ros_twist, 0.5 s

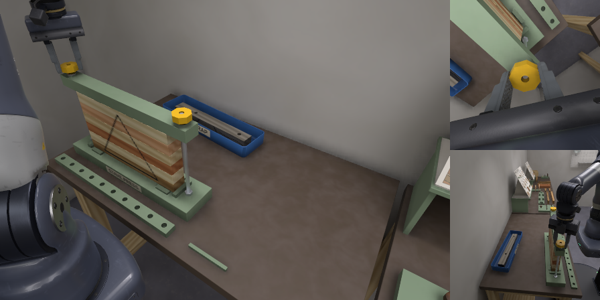R 365 364 1070, 0 0 -100, -91 42 0, 38. Base. Camera 26 -363 1363, 64 45 -62, 58 -81 2

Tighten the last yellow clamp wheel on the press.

twist: {linear: {x: 0.000, y: 0.000, z: -0.001}, angular: {x: 0.00, y: 0.00, z: 0.25}}
gripper: {position: 0.053}
cmd_vel: {linear: {x: 0.000, y: 0.000}, angular: {z: 0.000}}
